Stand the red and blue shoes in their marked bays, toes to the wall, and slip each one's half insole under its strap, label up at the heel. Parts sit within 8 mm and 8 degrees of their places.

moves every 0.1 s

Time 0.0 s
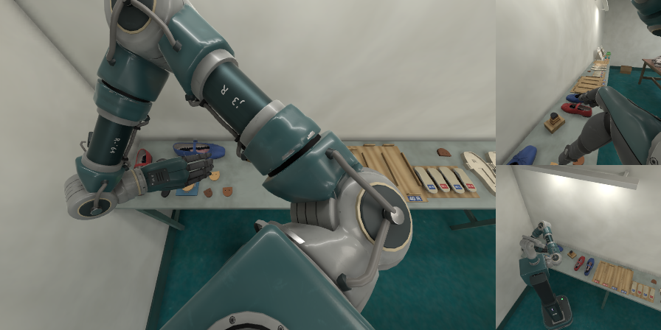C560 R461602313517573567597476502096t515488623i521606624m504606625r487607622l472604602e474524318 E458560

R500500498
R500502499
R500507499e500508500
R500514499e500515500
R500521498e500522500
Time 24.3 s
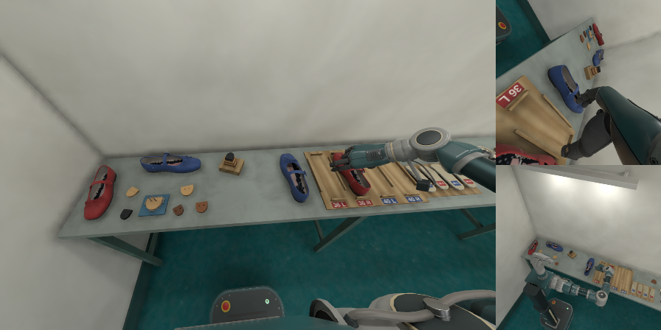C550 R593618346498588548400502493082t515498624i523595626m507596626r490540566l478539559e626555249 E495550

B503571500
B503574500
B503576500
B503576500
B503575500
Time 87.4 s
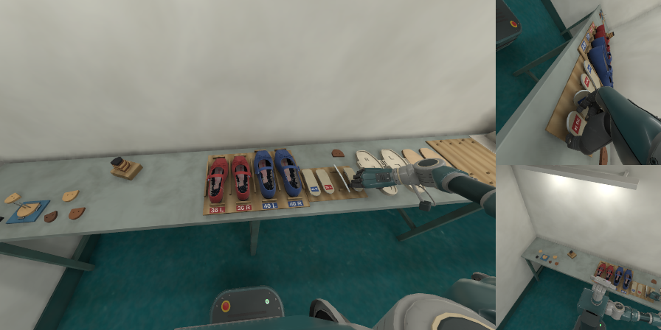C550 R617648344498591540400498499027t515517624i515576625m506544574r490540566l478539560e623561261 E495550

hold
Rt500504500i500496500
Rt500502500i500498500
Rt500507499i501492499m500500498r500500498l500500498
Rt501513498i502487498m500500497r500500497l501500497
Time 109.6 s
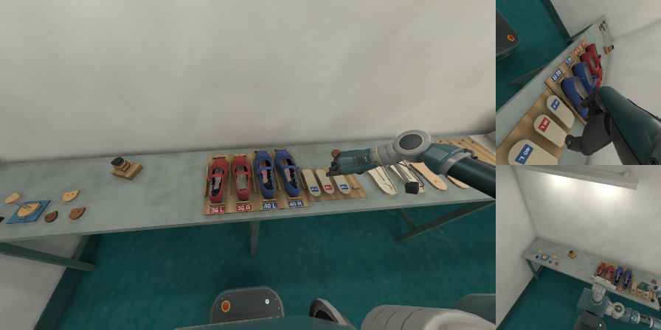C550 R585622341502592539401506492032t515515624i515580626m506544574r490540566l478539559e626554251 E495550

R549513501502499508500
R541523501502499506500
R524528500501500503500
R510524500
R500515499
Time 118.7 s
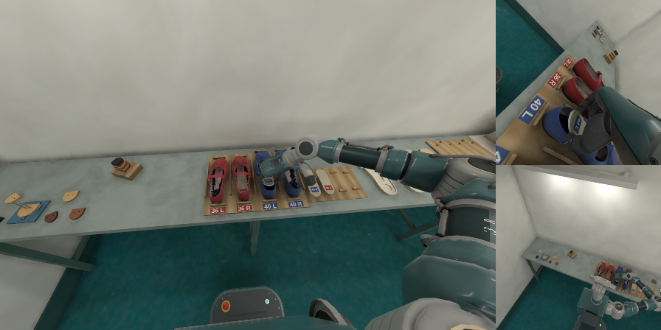C550 R523636342498599513400499492026t515519624i515574625m506546563r490543556l478541551e608564290 E495550

Rt500499500i500501500
R499496499500500499500t500499500i500502500
R501488500501500497500t500499500i500502500
R504480500502500494500t500498500i500502500
R509480500504500489500t500492500i500508500m500499504r500498504l500499502
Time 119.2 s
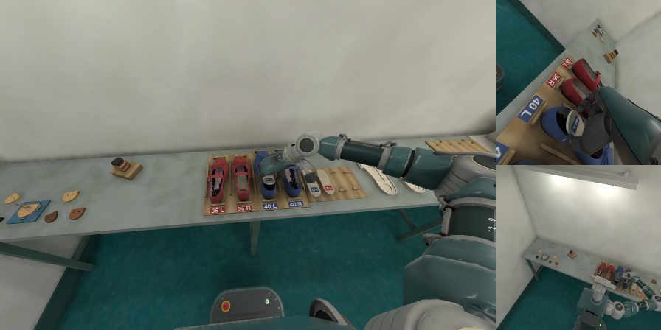C550 R524632342502599515400503492030t514516624i515577625m506546563r490543556l478541551e608561290 E495550

R514485501506500484500t500487500i500513500m500498507r500499504l501498505
R517489502507499481500t500484500i500516500m500498507r500498507l500499504
R517491502506499480500t501483500i501516500m500500506e495483507
R516492502506499480500t501484499i501516498m500500505r500501503l500500502
R515494502506499481500r500500502
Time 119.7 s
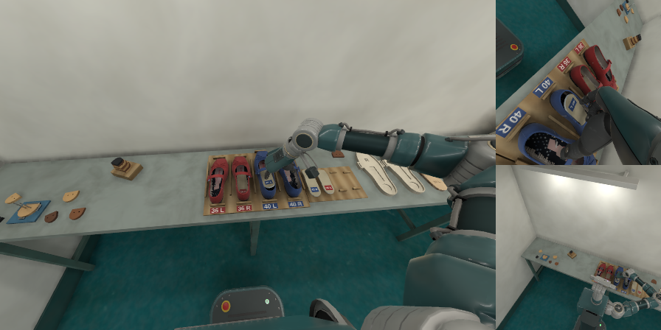C550 R533626344531592525406533493065t515492624i515601625m506544572r490541563l478540556e606553293 E495550

R511503500505499487500r500500502
R506513498503500492500l500500502
R502518496r500499501
R500517496
R499517496r500500501l501500501
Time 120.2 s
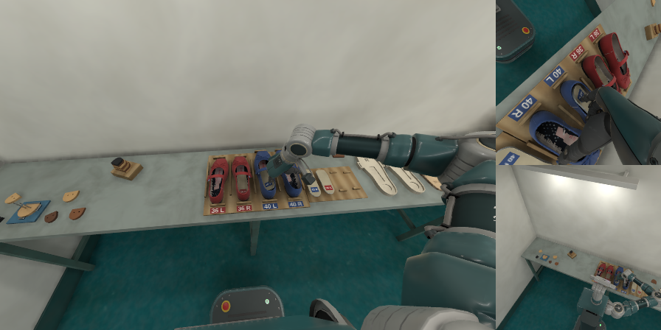C550 R537631344542586530411546494071t515488623i515606624m506543574r490540566l478540559e605554294 E495550

R499517497
R499517497l501499501
R498512498
R497499496
R496483496e500491500
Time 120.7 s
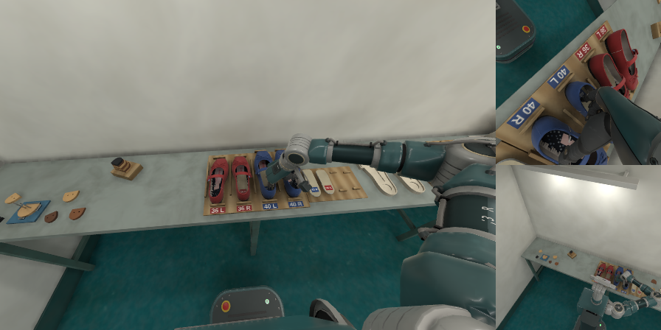C550 R537637343542586529411546494071t515488623i515606624m506543574r490540566l479539560e604557295 E495550

R495469495
R494463495
R494467495
R495476496
R497487497
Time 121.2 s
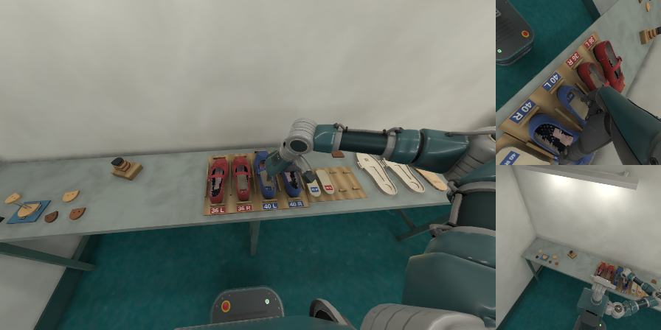C550 R535623341542586530411546494071t515488623i515606624m506543574r490540566l479539560e605551294 E495550

hold
hold
hold
R513500499501499503500t500509501i500495501
R528500499502499508500t500515501i500489502
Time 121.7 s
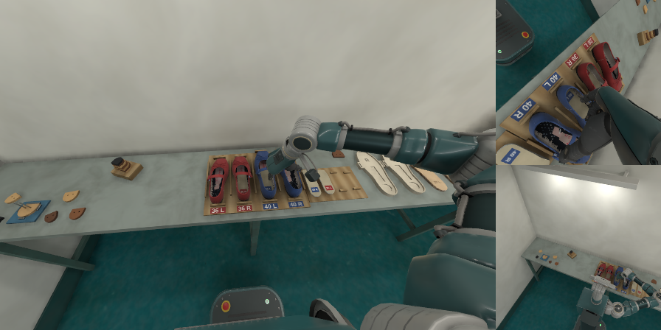C550 R536621341541586530411545494068t515491624i515604624m506543574r490540566l479539560e607550292 E495550

R546500498503499513500t500514500i500489501
R556500498503498515500t500512500i500488500
R561500499504498516500t500512500i500488500
R561500499504498517500t500507500i500487500
R561500499505498517500t500506500i500494500
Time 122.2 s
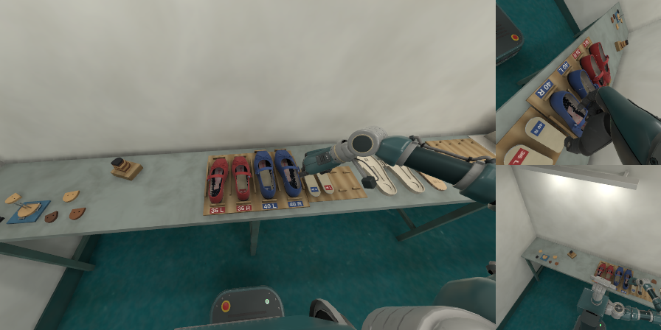C550 R562622341517592535402521493037t515511624i516584625m506543574r490540566l479539560e623554264 E495550

R561503500504498517500t500504500i500495500
R555513500504498515500i500497500
R546523500503498513500i500496500
R528528499502499508500t501513498i501486498m500500498r500500498l500500498
R512525499t500502500i500497500m500500501r500500499l500500499
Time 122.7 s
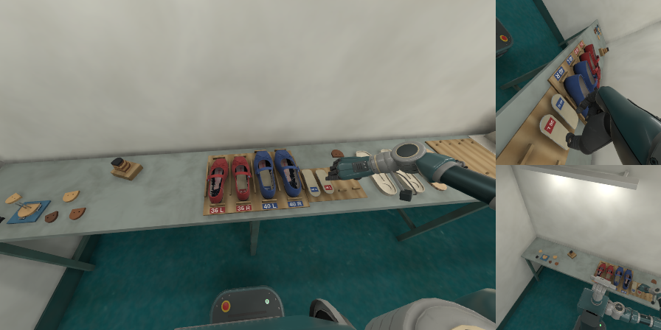C550 R586631341493591541400496491021t516521624i516571625m506543573r490540565l479539559e626556253 E495550

R500516499t499498500i499503500m500500501
Rt499494501i499507501r500500501l500500501
hold
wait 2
R499499499
R500506499
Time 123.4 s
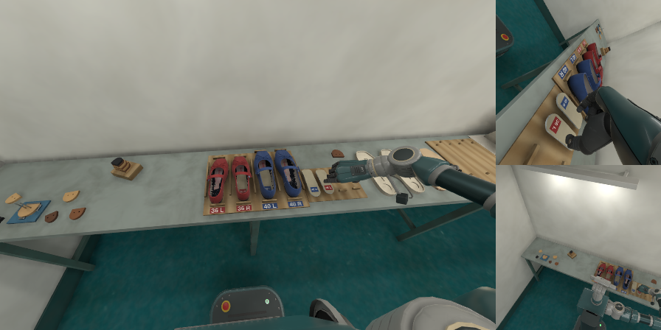C550 R586634341494591541400497491029t515516624i515577625m506543574r490540566l479539560e626556254 E495550

R500518499
R501527499
R501527499
R500523499e498502511
R499518498
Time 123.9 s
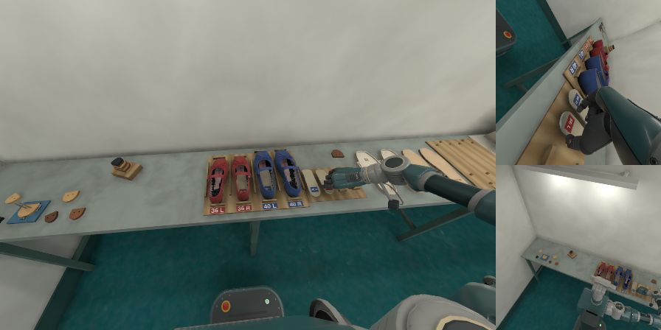C550 R587645341493591540400497491029t515516624i515577625m506543574r490540566l479539560e625558258 E495550

R499511500501500499500
R499506498
hold
hold
hold
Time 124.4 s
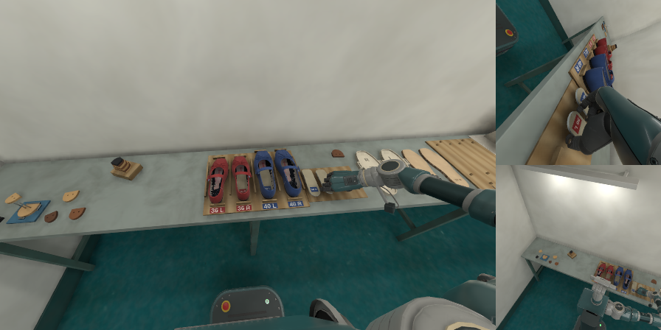C550 R587648341494591541400498491029t515516624i515577625m506543574r490540566l479539560e624559260 E495550

Rt500504500i500497500
Rt500506500i500495500
Rt500506500i500495500
Rt500505500i500495500
Rt500503499i500496499
Rt501508498i501490498m500500497r500500498l500501498
Rt501514497i502485497r500500497l501500497
Rm500500497l501500497
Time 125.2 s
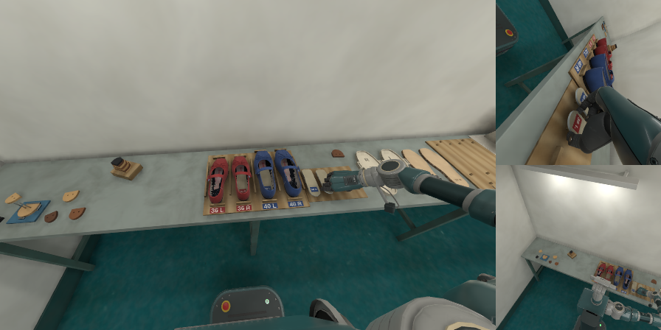C550 R587648341494591541400498491022t515521624i515573625m506543572r490540564l479539558e624559260 E495550

Rt501515497m500500497r500500497l501500497
Rm500500497r500500497
Rm500500497r500500497l500500498
Ri501486497m500500497r500500497l500500498
hold
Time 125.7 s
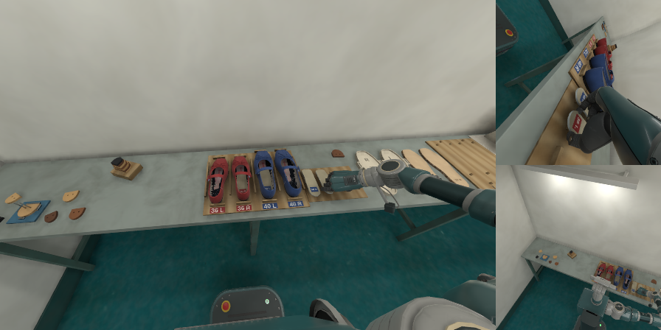C550 R587648341494591541400498491022t515521624i516572625m506544567r491540560l479539554e624559260 E495550

Rm500500497r500501497l500501498
R499496499
R499490499
R499482499m500501498r499501499l500501499
R499476499
R499469499
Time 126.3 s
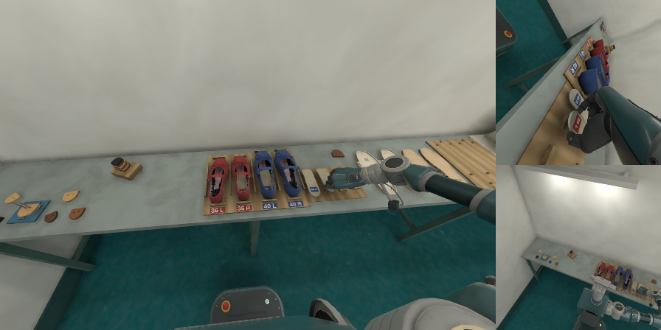C550 R587642341494591541400498491022t515521624i515572625m506544563r490542557l478541552e625557257 E495550

R499464499m500501499r500501499l500501499
R499466499
R499474499
R499484499
R499492499
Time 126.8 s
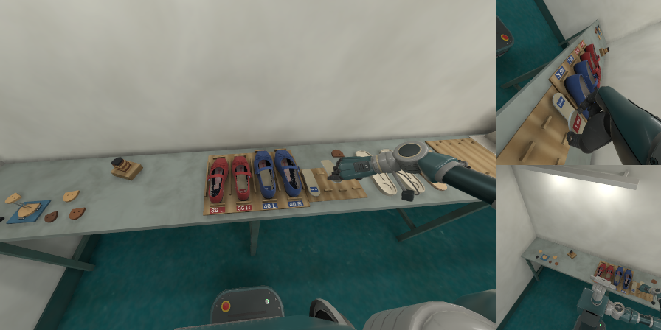C550 R587629341494591541400498491023t515521624i515572625m506545562r490542556l478542551e626555252 E495550

hold
hold
hold
R487495497
R473490494499500500500
R456489492497501500500
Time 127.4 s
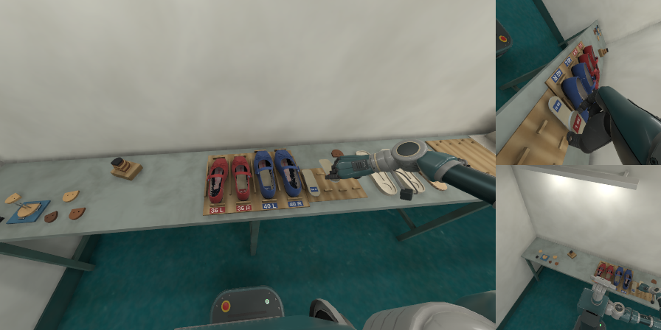C550 R582627340494591540400498491023t515521624i515572625m506545562r490542556l478542551e626555252 E495550

R446492490495501500500
R440495490494501500500
R440496489494501500500
R439496489494501500500e493499527
R439495489494501500500e491498531
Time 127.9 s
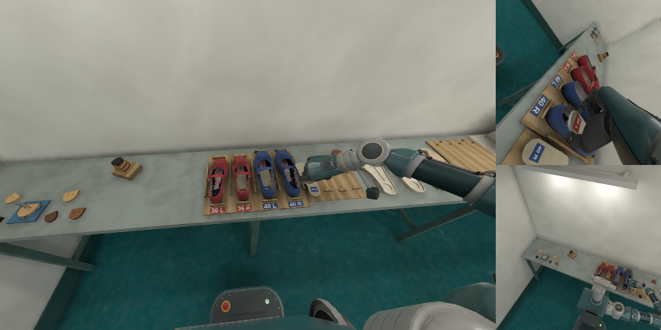C550 R555624335495595532400497493023t515521624i515572625m506545562r490542556l478542551e624556260 E495550

R439495489494501500500e488496535
R440496489493501500500
R440496489493501500500
R439496489493502500500
R439496489494502500500e473495544
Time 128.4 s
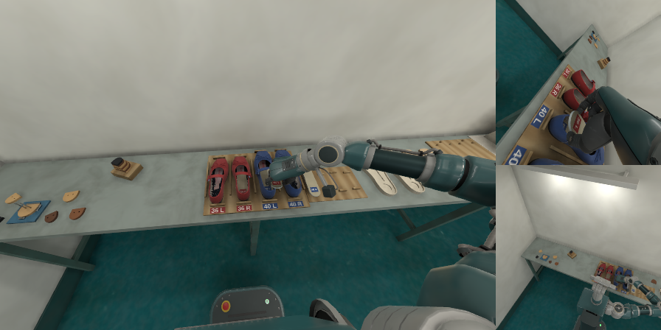C550 R525623330497598521400497496023t515521624i515572625m506545562r490542556l478542551e616554280 E495550

R440496489494501500500e468493544
R440496489494501500500
R440496489494501500500
R440495489494501500500
R440496489494501500500e453496537
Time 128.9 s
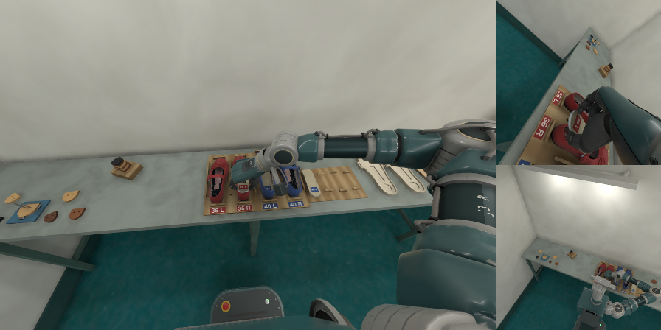C550 R496621325498599510400498498023t515521624i515572625m506545562r490542556l478542551e597552302 E495550

R441496489494502500500e449495534
R444496490494502500500
R454497491495501500500
R467499493497500500500
R483498496
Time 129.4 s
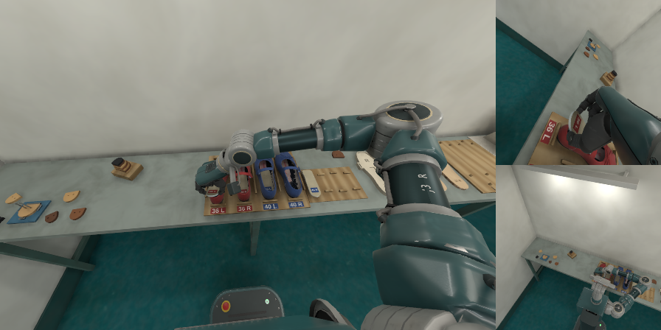C550 R472620320499600501400499500023t515521624i515572625m506545562r490542556l478542551e576551315 E495550

hold
hold
hold
hold
R498510501501501500500
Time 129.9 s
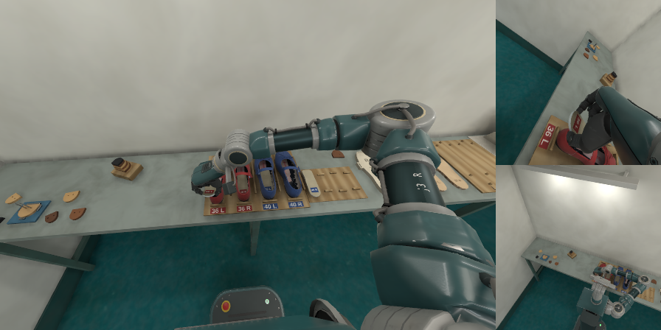C550 R470620320498600501400498500023t515521624i515572625m506545562r490542556l478542551e574551315 E495550

R499519504502501499500
R499522507502500499500
R499517510502500499500e495505502
R499514512
R499511514502500500500
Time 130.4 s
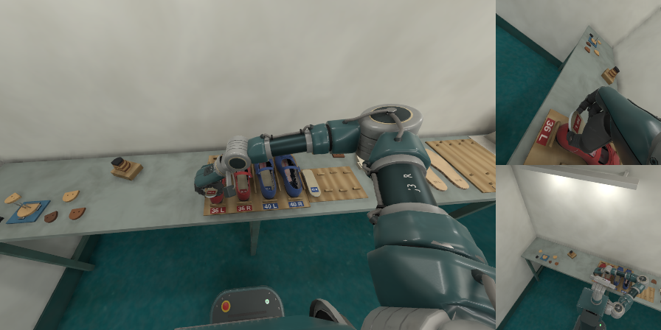C550 R470628324499600503400499500023t515521624i515572625m506545562r490542556l478542551e572554316 E495550

R499510515
R499511515
R499511514502500500500
R499511513
R499510510504500500500
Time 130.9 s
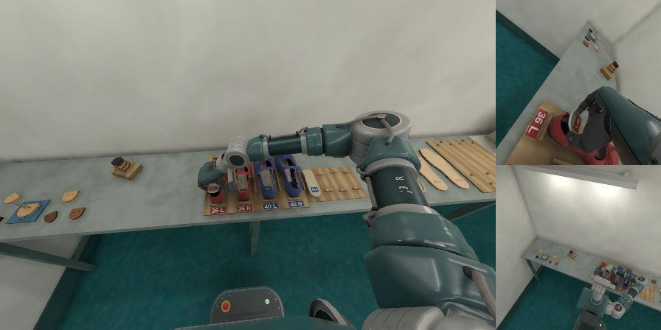C550 R470633331499600506400499500023t515521624i515572625m506545562r490542556l478542551e570558316 E495550

R499509506505500500500
R500509502507500500500
R500508501506500500500
R499504500504500500500
hold
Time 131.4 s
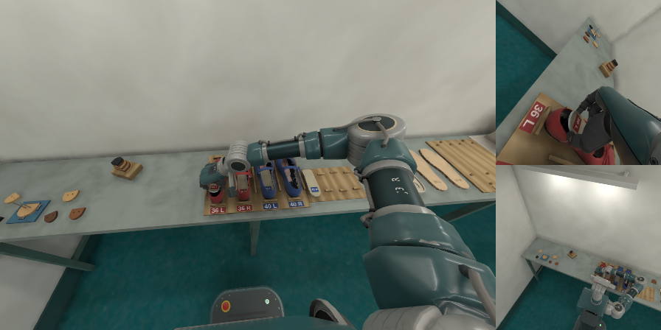C550 R470637335499599514400499500023t515521624i515572625m506545562r490542556l478542551e570560316 E495550

hold
Rt500511498i502489498r500501500
Rt500504500i501496500r500501500
R500500499t500499500i500501500r500499500
R500498499500500499500t500499500i499501500r500499500
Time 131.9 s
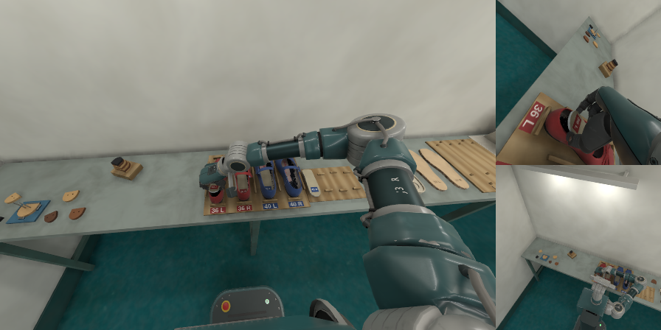C550 R470637335499599515400499500024t515520624i515573626m506545562r490543556l478542551e570560317 E495550

R502490499501500497500t500498500i500502500e499489501
R504481499501500495500t500498500i500502500
R508479500503499490500t500495500i500506500m500499502r500500501l500499501
R513485500504499484500t500489500i500510500m500499505r500499502
R516490500505498481500t500485500i500514500m500499506r500499506l501498505
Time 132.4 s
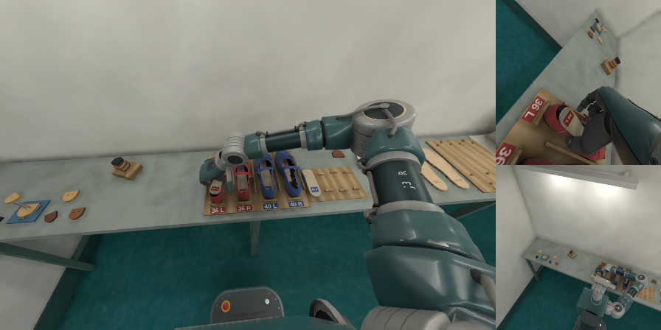C550 R474630335512598518401512499034t515514624i515581626m506544565r490542557l478541551e568551317 E495550

R517492500505499480500t500483500i500516500m500500506r500499504l501499504
R517492501504499480500t500483500i500516500m500500506l501499506e480476503
R515494501504499481500t500485499i500515498m500499505r500500502e481476502
R511501500503499485500l500499503e483486502
R508510498502499490500r500500502
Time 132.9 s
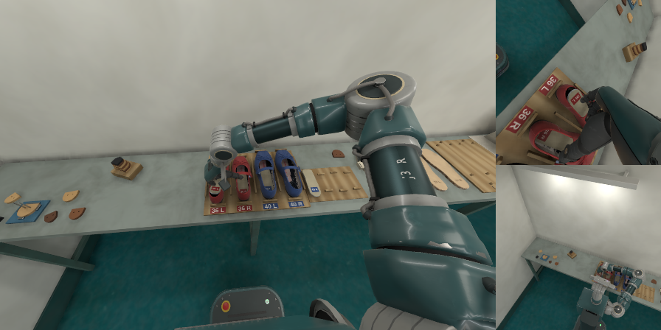C550 R483627336539589525408540499068t515490624i515604624m506543573r490541562l479539558e560540318 E495550

R504515497r500500502l500500501
R501517497501500498500r500500502
R499517496r500500502
R498516496
R498516497
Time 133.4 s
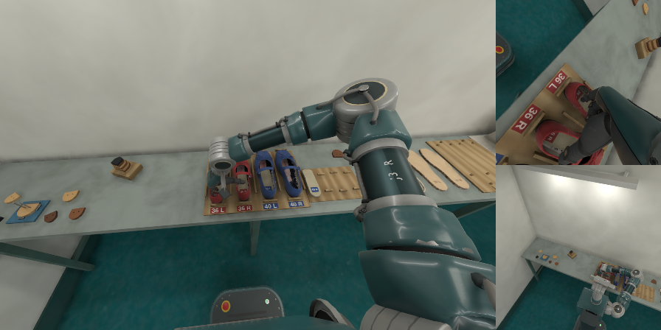C550 R485634335545585527411546500071t515488623i515606624m506543574r490540565l478539559e557544319 E495550

R498513497
R497499496
R496482496
R495468496
R494463495e501477497
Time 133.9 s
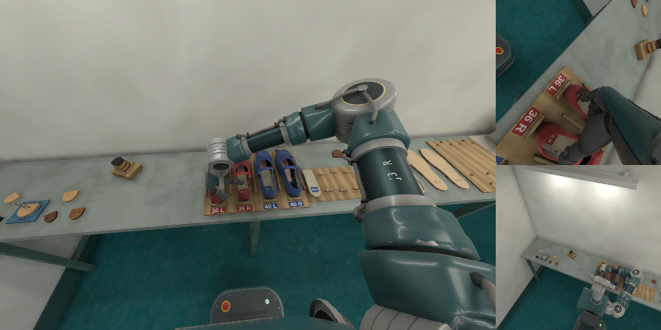C550 R483632334544586527411546500071t515488623i515606624m506543574r490540565l479539559e557543319 E495550

R494466496e500479497
R495475496e501484497
R497487497
hold
hold
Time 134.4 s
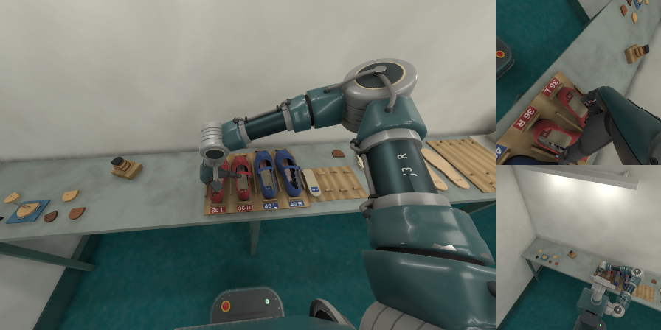C550 R482621333544586527411546500071t515488623i515606624m506543574r490540565l479539559e557536318 E495550

hold
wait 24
R511499500500499502500t500507502i500492502
R525499500501499504500t500513502i500487502
R541500501502499507500t500515501i500484501
R549500501502498508500t500511500i500488500e561504480
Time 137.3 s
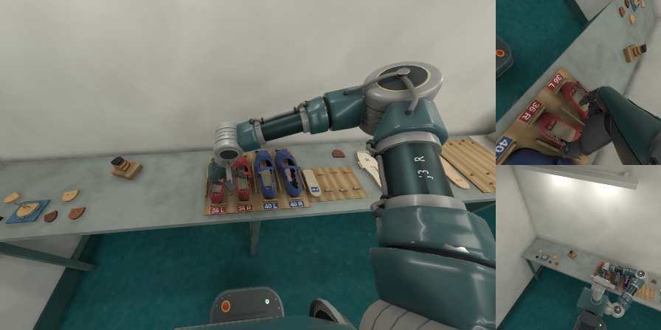C550 R488621333541587528410543499056t515498625i515595626m506543574r490540565l479539559e569537315 E495550

R554500502502498509500t500509500i500489500e567505472
R555500502503498509500t500510500i500495500e567507465
R555500501503498508500t500504500i500495500e565510459
R555500501503498508500t500502500i500497500e559511454
R555500502502498509500t500502500i500497500e555512449
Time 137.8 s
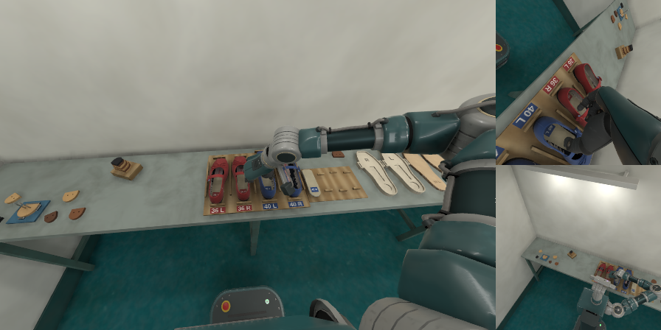C550 R517621335525591534404527497036t515511625i515581625m506543574r490540565l479539559e600541298 E495550

R556500502502498509500
R556500502502498509500t500503500
R555501502503498508500t500503499i500494499
R555500503503498508500t500500499i500499500
R555500503503498508500t499500500i500501500
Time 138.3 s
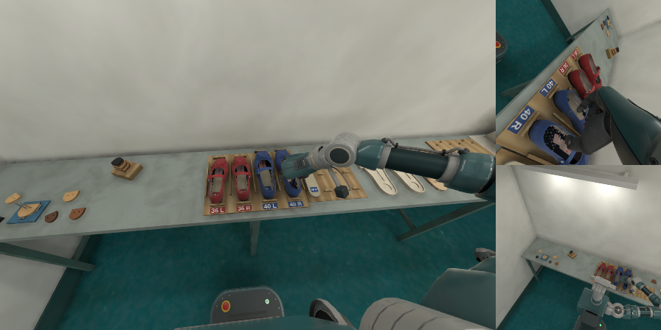C550 R544622337509592538401512494030t515515624i515576625m506543574r490540565l479539559e621549270 E495550

R556501502502498509500t500499500
R554504502502498508500
R548513502502498507500i500501500
R537523502502498506500
R522528501
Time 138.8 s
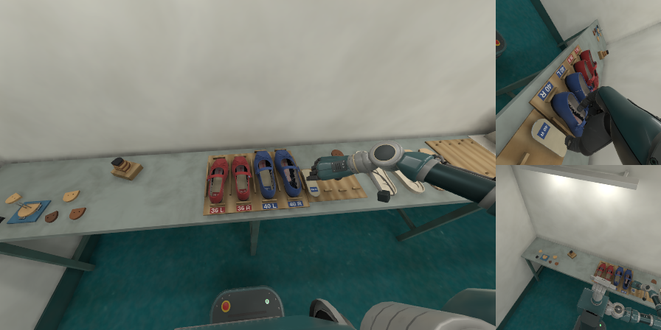C550 R569627338495591540400498492032t515514624i515579625m506543574r490540565l479539559e626554255 E495550

R509524500
R500514499
hold
hold
hold
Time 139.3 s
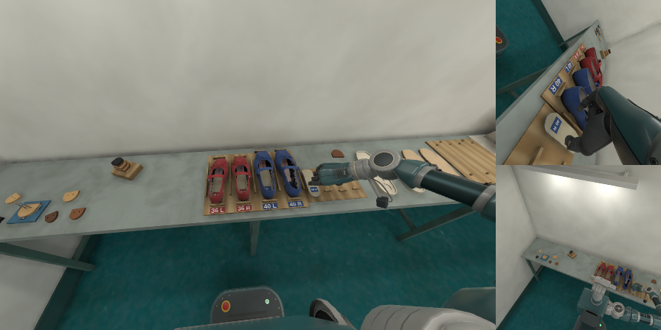C550 R571634338494591541400497491032t515514624i515579625m506543574r490540565l479539559e625555256 E495550

hold
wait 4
R499511500
R499524500501501500500
R499530499
R500525499
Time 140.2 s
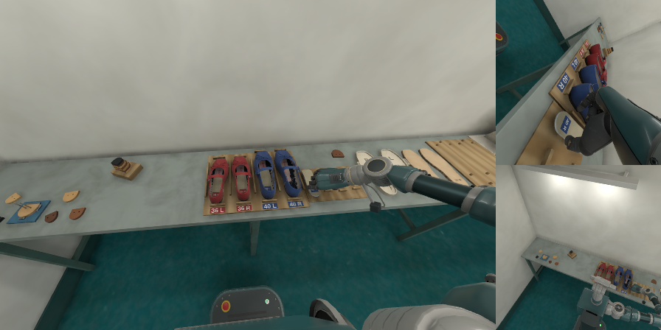C550 R571643339494591541400497492032t515514624i515579625m506543574r490540565l479539559e625556259 E495550

R499520499
R499516499
R499509498
hold
R499499499
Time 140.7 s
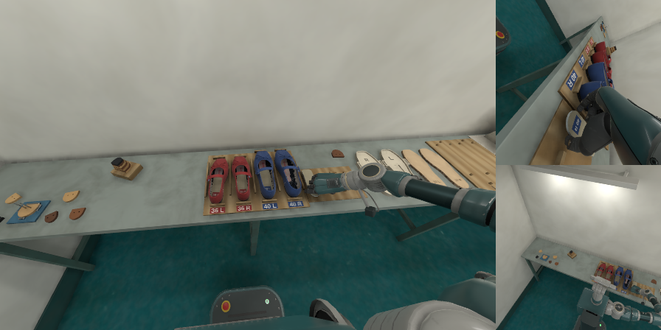C550 R571648338494591541400497492032t515514624i515579625m506543574r490540565l479539559e624558262 E495550

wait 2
Rt500505500i500495500
hold
Rt500505500i500495500
Rt499500500i500499500
Rt500504500i501495500
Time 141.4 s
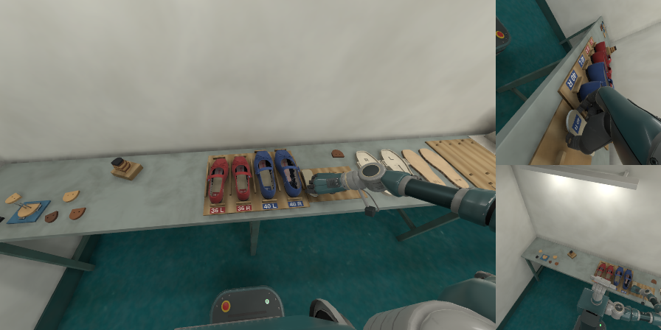C550 R571648338494591541400497492027t515517624i515576625m506543574r490540565l479539559e624558262 E495550

Rt500510499i501490499m500500497r500500498l500500498
Rt501515497i501486497r500500497l501500497
Rm500500497
Rt501516497i501485497m500500497r500500497l501501497
R499498499i502485497m500500497r500500497
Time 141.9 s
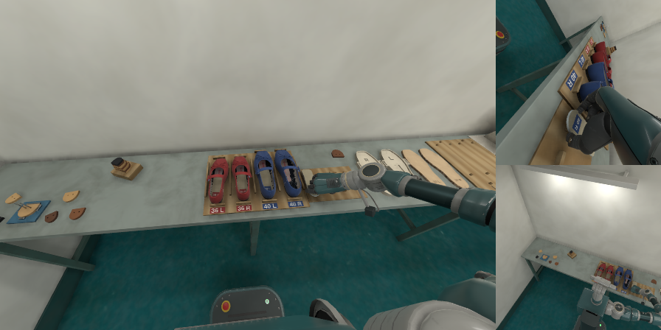C550 R571648338494591541400497492025t515519624i515574625m506543570r490540562l479540556e624558262 E495550

R499493499m500500497l500500498
R499487499m500500497r500500497l500500498
R499479499
R499473498m500500497r499501497l500501498
R499466499
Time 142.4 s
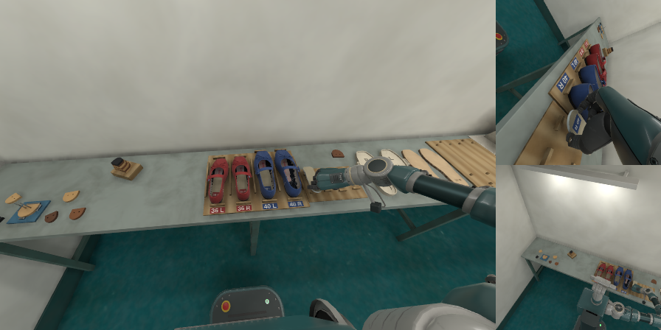C550 R571640338494591542400497492025t515519624i515574625m506543565r490541557l479541552e625556258 E495550

R499464498
R499469499m500501499r500501499l500501499
R499478499
R498488499
Rm500501499r500502499
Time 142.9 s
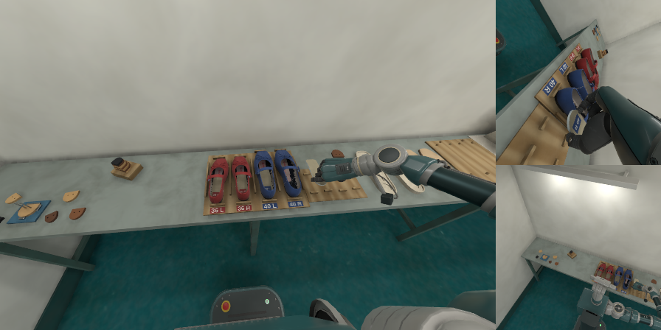C550 R571628339494591541400497492025t515519624i515574625m506544563r490542556l478542551e626555253 E495550

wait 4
R499500499
hold
hold
hold
R493492496499500499500
R485485492497500499500
